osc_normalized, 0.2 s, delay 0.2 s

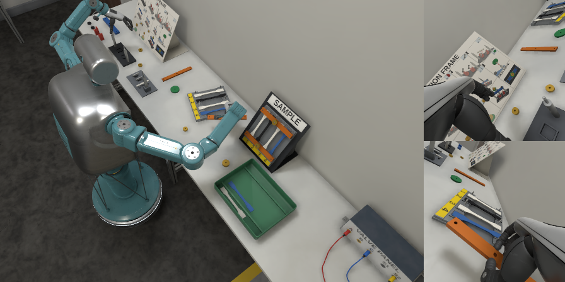R 579 -321 75, -5 8 -100, 59 80 3, 9, tips 17 30 107, 18 62 108, 7 44 63. L 428 503 172, 0 0 -100, -94 33 0, 96, tips 15 12 123, 21 -106 124, 4 -106 125. Base. Camera -35 -1043 1281, 32 45 -83, 81 -59 0

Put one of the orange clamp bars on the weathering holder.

[0.078, 0.112, 0.003, 0.000, 0.003, -0.233, 1.00, 0.000, 0.000, 0.000, 0.000, 0.000, 0.000, 0.000, 0.000, 0.000, 0.000, 0.000, 0.000, 0.000, 0.000, 0.000, -1.00, 0.000, 0.000, 0.000, 0.000, 0.000, 0.000, 0.000, 0.000, 0.000, 0.000, 0.000, 0.000]
